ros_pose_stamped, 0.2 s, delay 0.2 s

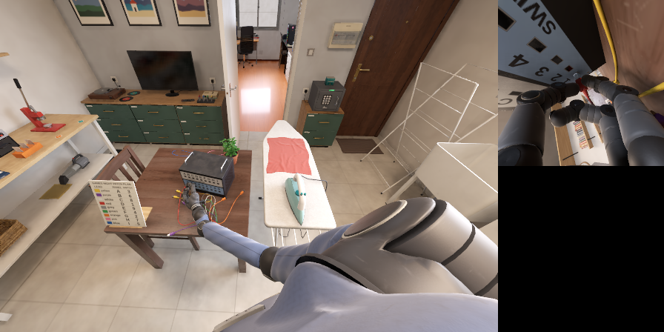R 987 -98 818, 100 0 -2, -2 64 -77, 0, tips 0 -14 169, 15 9 175, -15 -26 119. Base. Camera 125 -48 1731, 61 -39 -69, -54 -84 0
pose: {position: {x: 0.9872, y: -0.0983, z: 0.8177}, orientation: {x: -0.305, y: 0.646, z: -0.299, w: 0.633}}
gripper: {position: 0.0000}
thumb: {thumb_x: 0.0000, thumb_y: -0.0138, thumb_z: 0.1690}
index: {index_x: 0.0152, index_y: 0.0094, index_z: 0.1754}
middle: {middle_x: -0.0152, middle_y: -0.0255, middle_z: 0.1191}
base: {forward: 0.0000, left: 0.0000, turn_left: 0.000}

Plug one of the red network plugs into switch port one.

pose: {position: {x: 0.9866, y: -0.0958, z: 0.8162}, orientation: {x: -0.308, y: 0.650, z: -0.298, w: 0.628}}
gripper: {position: 0.0002}
thumb: {thumb_x: 0.0000, thumb_y: -0.0056, thumb_z: 0.1652}
index: {index_x: 0.0152, index_y: -0.0082, index_z: 0.1666}
middle: {middle_x: -0.0152, middle_y: -0.0250, middle_z: 0.1183}
